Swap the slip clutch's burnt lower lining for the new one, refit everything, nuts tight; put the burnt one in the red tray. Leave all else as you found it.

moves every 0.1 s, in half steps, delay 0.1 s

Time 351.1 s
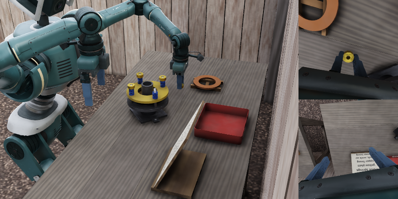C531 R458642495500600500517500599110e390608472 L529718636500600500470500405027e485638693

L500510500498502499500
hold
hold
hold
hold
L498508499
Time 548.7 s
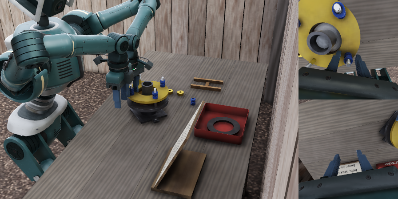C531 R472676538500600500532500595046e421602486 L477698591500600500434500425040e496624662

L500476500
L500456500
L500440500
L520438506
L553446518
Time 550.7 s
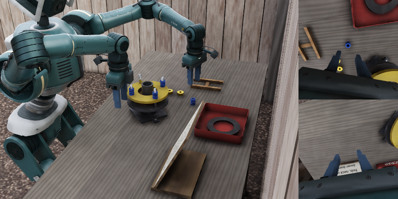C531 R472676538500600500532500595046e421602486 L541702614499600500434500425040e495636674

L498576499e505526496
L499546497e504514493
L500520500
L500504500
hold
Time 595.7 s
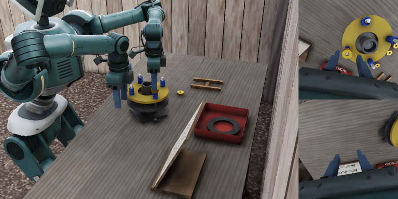C531 R472676538500600500532500595046e421602486 L500684585500600500499500600046e499634661

L488492605500408500500e462496602
L487498607500406500500
L487500607500404500500
L488500605500404500500
L488500605502406501500
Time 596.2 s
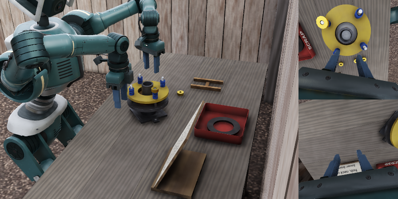C531 R472676538500600500532500595046e421603486 L497681613500600499425501566046e488634687

L487502604501406503500
L488508602499406502500
L491526594500406500500
L492552581502406501500
L493578555502406501500
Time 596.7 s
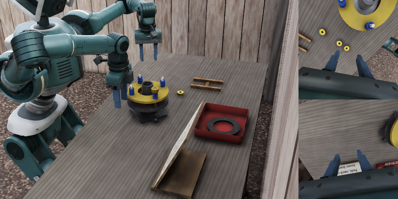C531 R472676538500600500532500595046e421603486 L494685642500600499403500475046e464645713

L497594527502406501500
L499602509502406501500
L501604503500406500500
L500592500500426500500
L500572500500460500500
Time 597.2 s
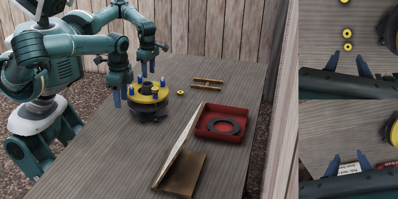C531 R472676538500600500532500595046e421602486 L493709648500600500449500414046e459649715

L500546500501486498500
L500520500
hold
hold
L501514498
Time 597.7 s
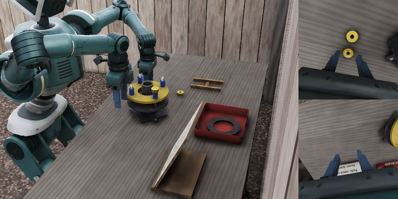C531 R472676538500600500532500595046e421602486 L493719648500600500466500406046e461651714

L503528499e508498498
L502530501e508498498
L500522500e506500499
L500512500e503502499
L500504500e502500501
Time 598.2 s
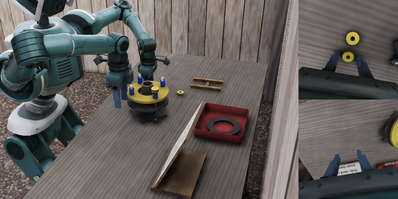C531 R472676538500600500532500595046e421602486 L493725648500600500466500406046e462651714

Le499498502
L500500500500500500460
L500500500500500500460
L500500500500500500460
L500500500500500500467
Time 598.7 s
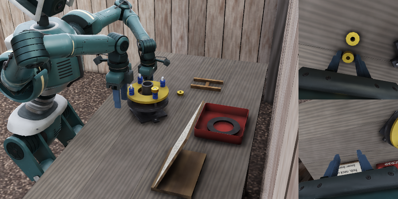C531 R472676538500600500532500595046e421602486 L493726648500600500466500406029e462651714

hold
hold
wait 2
L500472500
L500442500500496500500
L500416500500478500500
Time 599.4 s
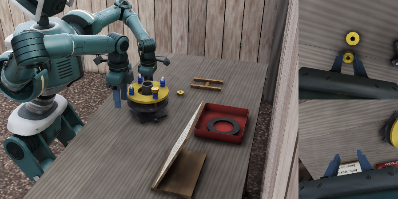C531 R472676538500600500532500595046e421602486 L493723648500600500466500406027e462650714

L500404500500460500500
L500398500499446502500
L498396499499438502500
L497398493500434500500
L496404481502434501500
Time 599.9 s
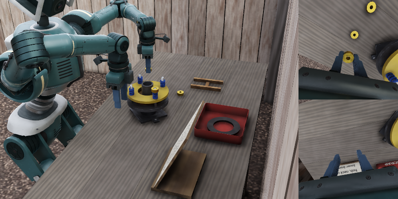C531 R472676538500600500532500595046e421602486 L493698648500600499503499400027e459648715

L489420455502434501500e548464471
L484440430500434500500e560450456
L478468414500434500500
L475490404499434502500
L476504402499434502500
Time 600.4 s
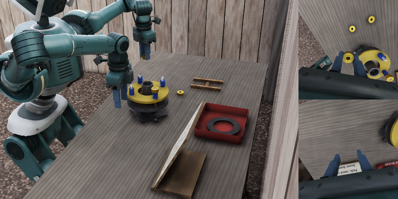C531 R472676538500600500532500595046e421602486 L490679634501600501560500420027e472638706

L478512409497438501500
L486524438497456501500
L492532468499474502500
L497522491500488500500
hold
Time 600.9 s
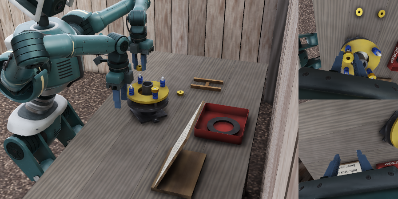C531 R472676538500600500532500595046e421602486 L485684615499600500589501455027e485631690

L500500500
hold
hold
L502506501
L502510501
L500514500
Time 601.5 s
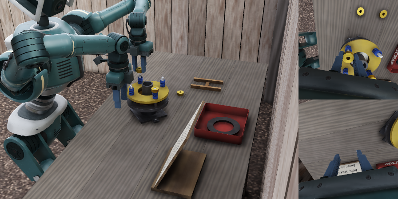C531 R472676538500600500532500595046e421602486 L485685615500600500590500456027e485632690

L500514500
L500514500
L500514500e500500500
L500510500e499498502
Le499498502
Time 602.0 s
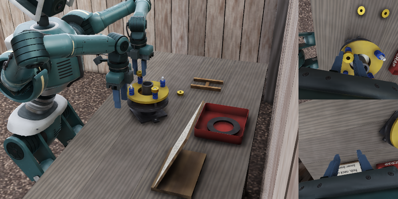C531 R472676538500600500532500595046e421602486 L485689615500600500590500456027e486633690

hold
hold
L500502500500546500500
L500502500500594500500
L500502500500612500500
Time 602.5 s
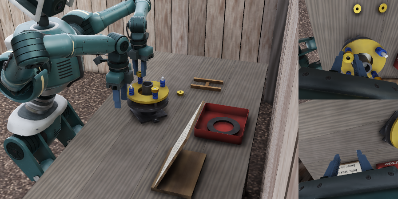C531 R472676538500600500532500595046e421602486 L485689615500600500571500429027e486634690

L500502500500614500500e502506501
L500502500500616500500
L500502500500616500500
L500502500500614500500
L500502500500614500500e500504500
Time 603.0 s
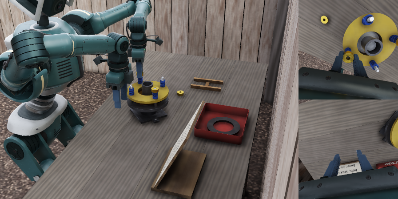C531 R472676538500600500532500595046e421602486 L485689615500600500483500401027e486636690

L500502500500614500500
L500502500500614500500
L500502500500614500500
L500502500500614500500e501506503
L500502500500614500500
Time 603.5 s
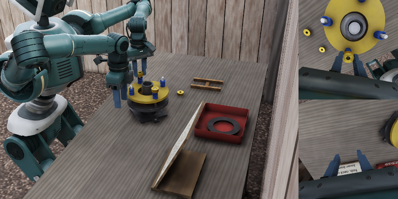C531 R472676538500600500532500595046e421602486 L485689615500600500406500466027e487638690

L500502500500614500500
L500502500500614500500
L500502500500616500500e501504498
L500502500500616500500
L500502500500614500500
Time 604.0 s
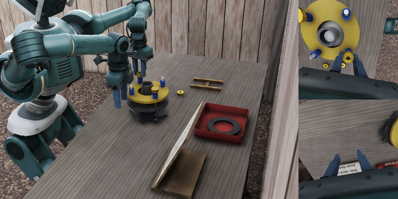C531 R472676538500600500532500595046e421602486 L485689615500600500424500565027e487640690

L500502500500614500500
L500502500500616500500e501504498
L500502500500614500500
L500502500501614498500
L500502500500614500500
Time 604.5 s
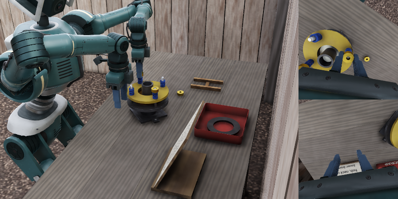C531 R472676538500600500532500595046e421602486 L485689615500600500519500598027e487642690

L501502498500614500500e502504497
L501502498500614500500
L501502498500606500500
L501500498500568500500
hold
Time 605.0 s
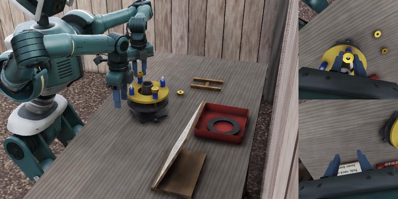C531 R472676538500600500532500595046e421602486 L485690615500600500593500537027e488644690

L501500498498504499500
hold
hold
L501502498500500500514
hold
L500500500
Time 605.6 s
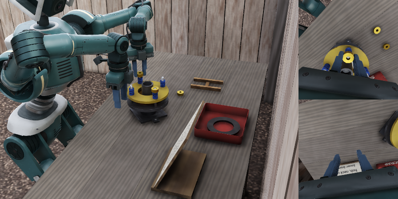C531 R472676538500600500532500595046e421602486 L485690615500600500595500532031e488644690

hold
L500500500498492499500
L500500500498452499500
L500500500500410500500e498490503
L500500500500390500500
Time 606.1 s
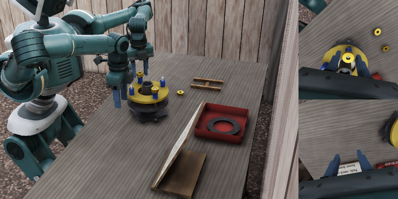C531 R472676538500600500532500595046e421602486 L485690615500600499589500546041e488644690

L500500500500386500500
L500500500499386502500
L500500500499386502500e497490501
L500500500500386500500
L500498500500386500500
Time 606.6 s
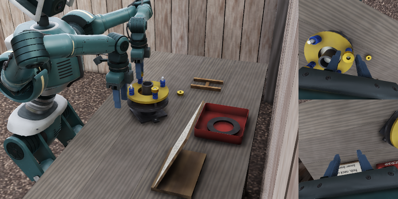C531 R472676538500600500532500595046e421602486 L485690615500600499506501600041e487642690

L500500500500386500500e498490499
L500500500500386500500
L500500500500386500500
L500500500500384500500
L500500500500384500500e498490503
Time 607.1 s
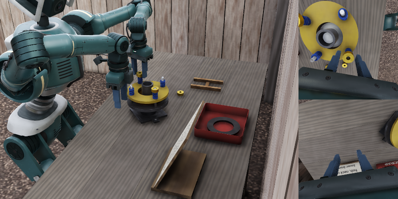C531 R472676538500600500532500595046e421603486 L485690615500600500416500555041e487640690

L500498500500386500500
L500500500500386500500
L500500500500386500500
L500500500500386500500e497488501
L500500500500386500500
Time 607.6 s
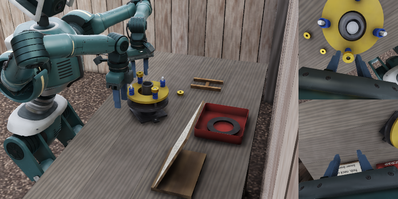C531 R472676538500600500532500595046e421602486 L485690615500600500412500453041e487638690

L500500500500386500500
L500500500500386500500
L500500500500386500500e497488501
L499500497500386500500
L500498500500386500500
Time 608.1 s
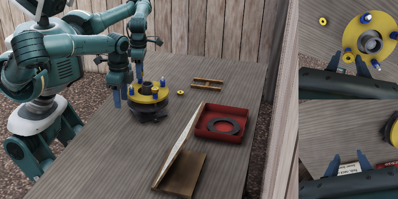C531 R472676538500600500532500595046e421602486 L485690615500600500497500400041e486636690

L500500500500386500500
L500500500500386500500e497488501
L500500500500394500482
L500500500500432500500
hold
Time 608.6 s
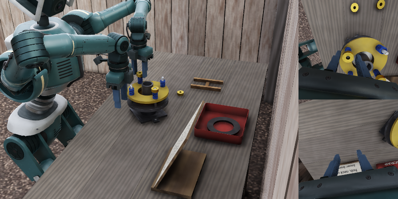C531 R472676538500600500532500595046e421602486 L485689615500600500584500446036e486633690

hold
L500500500500508500500
L500500500500548500493
L500500500500590500504
L500500500500610500500e501504498
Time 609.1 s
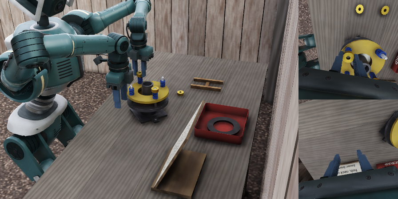C531 R472676538500600500532500595046e421602486 L485689615500600500577500436027e486634690

L500500500500612500500
L501500498500614500500
L501500498500614500500
L501500498498614499500e500506500
L501500498498614499500
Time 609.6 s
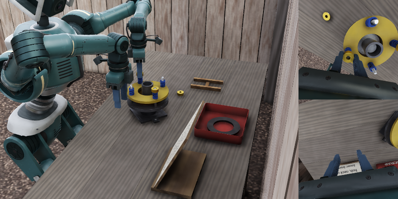C531 R472676538500600500532500595046e421602486 L485690615500600500484500401027e486636690

L501500498500616500500
L501500498500614500500
L501500498498614499500e500504500
L501500498498614499500
L501500498500614500500
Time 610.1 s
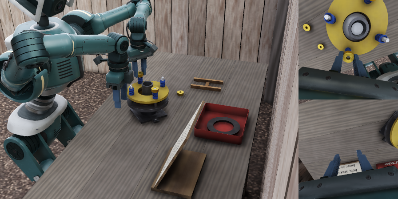C531 R472676538500600500532500595046e421602486 L485690615500600500410500456027e487638690

L501500498500614500500
L499500497498614499500e500504500
L499500497500614500500
L499500497500616500500
L499500497498616499500
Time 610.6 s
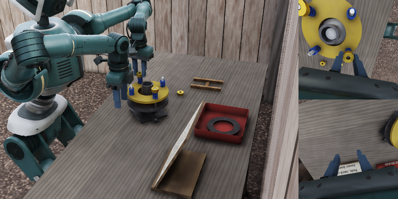C531 R472676538500600500532500595046e421602486 L485690615500600500424500565027e487641690

L499500497500614500500e502506501
L499500497500614500500
L498500499500614500500
L498500499500616500500e500502500
L498500499500614500500
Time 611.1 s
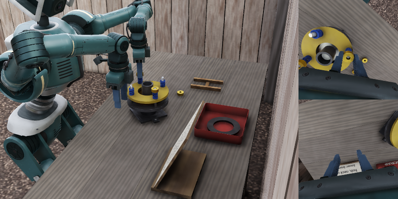C531 R472676538500600500532500595046e421602486 L485690615500600500509500600027e488642690

L498500499500614500500
L498500499500616500500
L500500500500608500500e500502500
L500500500500566500500
L500500500500524500500
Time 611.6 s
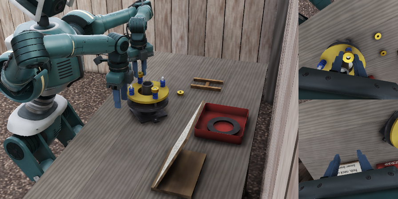C531 R472676538500600500532500595046e421603486 L485690615500600500590500543027e488644690

hold
hold
L500500500500500500514
hold
hold
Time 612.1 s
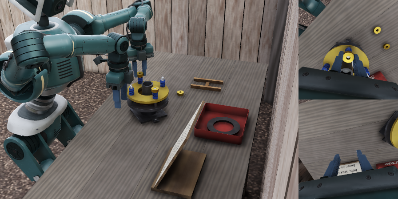C531 R472676538500600500532500595046e421603486 L485690615500600500594500533027e488643690

hold
L500500500500492500500
L500500500500454500500
L500500500500412500500
L500500500500390500500
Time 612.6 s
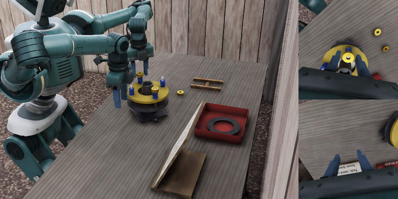C531 R472676538500600500532500595046e421603486 L485690615500600500589500546041e488643690

L500500500500384500500e498488503
L500500500500386500500
L500500500500386500500
L500500500500386500500
L500500500500384500500
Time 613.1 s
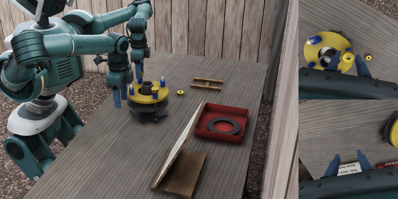C531 R472676538500600500532500595046e421602486 L485690615500600500496500600041e488642690

L500500500500386500500e498490503
L500500500500386500500
L500498500498384499500
L500500500498386499500e497492501
L500500500500386500500
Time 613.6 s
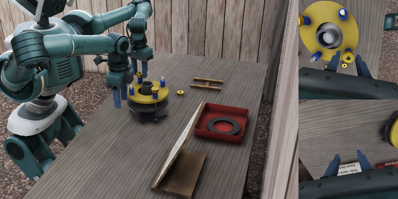C531 R472676538500600500532500595046e421602486 L485690615500600500416500554041e487640690

L500500500499386502500
L500500500499386502500e496492502
L500500500500384500500
L500500500500386500500
L500500500500386500500
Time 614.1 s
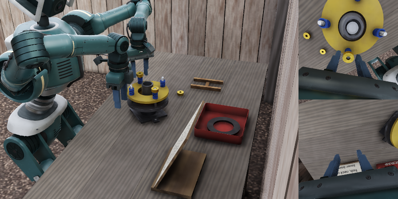C531 R472676538500600500532500595046e421603486 L485690615500600500417500444041e487638690

L500500500500386500500e498488499
L500500500500386500500
L500500500500386500500
L500500500500386500500e498490499
L500500500500386500500
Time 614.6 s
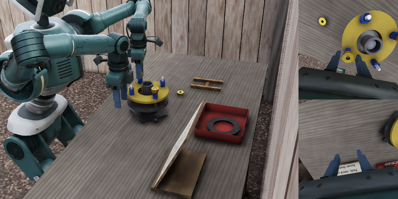C531 R472676538500600500532500595046e421602486 L485690615500600500497500400041e486636690

L500500500500386500500
L500500500499386502500
L500500500499394502481e496488499
L500500500500432500500
hold
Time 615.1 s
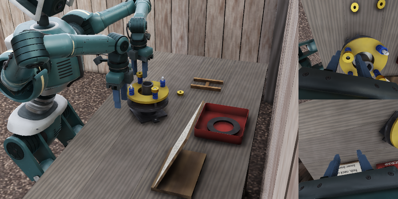C531 R472676538500600500532500595046e421602486 L485690615500600499584500446040e486634691

hold
hold
L500500500500500500500
L500500500500508500493
L500500500500548500504
L500500500500590500500
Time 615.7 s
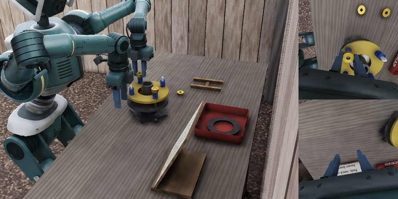C531 R472676538500600500532500595046e421602486 L485690615500600500589500454027e486633690

L500500500500610500500
L500500500500614500500e501504498
L500500500500612500500
L501500498500614500500
L501500498500616500500
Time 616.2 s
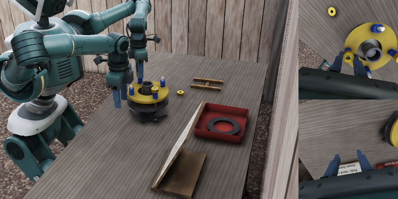C531 R472676538500600500532500595046e421603486 L485690615500600500516500401027e486635690

L501500498500614500500e503506499
L501500498500614500500
L501500498498616499500
L501500498498614499500e500504500
L501500498500614500500
